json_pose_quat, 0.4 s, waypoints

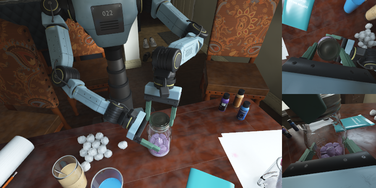R 586 107 71, 57 76 -31, 80 -60 -1, 90. L 582 100 176, 27 -18 -95, -55 -84 1, 72. Camera 951 -29 614, -76 14 -64, 23 97 -5
{"right": {"position": [0.586, 0.107, 0.071], "rotation": [0.265, -0.725, -0.361, -0.522], "gripper": 0.090}, "left": {"position": [0.582, 0.100, 0.176], "rotation": [0.050, 0.946, -0.281, 0.155], "gripper": 0.072}}

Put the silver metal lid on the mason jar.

{"right": {"rotation": [0.265, -0.725, -0.363, -0.522], "gripper": 0.080}, "left": {"position": [0.583, 0.101, 0.174], "rotation": [0.052, 0.944, -0.286, 0.156], "gripper": 0.087}}
